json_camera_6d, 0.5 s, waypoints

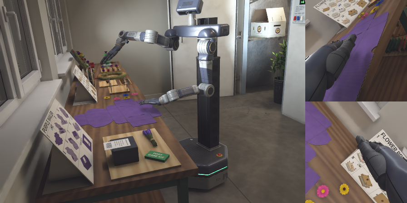R -302 -300 2030, 7 95 30, -86 21 -46, 28, tips 55 104 74, 26 141 100, 4 153 102, -17 145 97, -40 123 85. L -2 69 1813, -27 82 51, 77 50 -40, 27, tips 55 -104 74, 26 -140 102, 5 -153 102, -18 -145 97, -40 -123 85. Base. Camera 1346, -7 -95 -30
{"right": {"position": [-0.302, -0.300, 2.030], "rotation": [0.505, 0.230, -0.832, -0.861, 0.211, -0.463], "gripper": 0.028, "thumb": [0.055, 0.104, 0.074], "index": [0.026, 0.141, 0.100], "middle": [0.004, 0.153, 0.102], "ring": [-0.017, 0.145, 0.097], "little": [-0.040, 0.123, 0.085]}, "left": {"position": [-0.002, 0.069, 1.813], "rotation": [0.583, -0.286, 0.760, 0.767, 0.502, -0.399], "gripper": 0.027, "thumb": [0.055, -0.104, 0.074], "index": [0.026, -0.140, 0.102], "middle": [0.005, -0.153, 0.102], "ring": [-0.018, -0.145, 0.097], "little": [-0.040, -0.123, 0.085]}, "base": [0.000, 0.000, 0.000]}

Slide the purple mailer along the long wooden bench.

{"right": {"position": [-0.346, -0.213, 2.032], "rotation": [0.706, 0.352, -0.615, -0.704, 0.255, -0.662], "gripper": 0.028, "thumb": [0.055, 0.104, 0.074], "index": [0.026, 0.143, 0.097], "middle": [0.004, 0.153, 0.102], "ring": [-0.017, 0.145, 0.097], "little": [-0.040, 0.123, 0.085]}, "left": {"position": [-0.003, 0.069, 1.813], "rotation": [0.583, -0.286, 0.760, 0.767, 0.502, -0.399], "gripper": 0.028, "thumb": [0.055, -0.104, 0.074], "index": [0.027, -0.142, 0.099], "middle": [0.005, -0.153, 0.102], "ring": [-0.018, -0.144, 0.097], "little": [-0.040, -0.123, 0.085]}, "base": [0.000, 0.000, 0.000]}
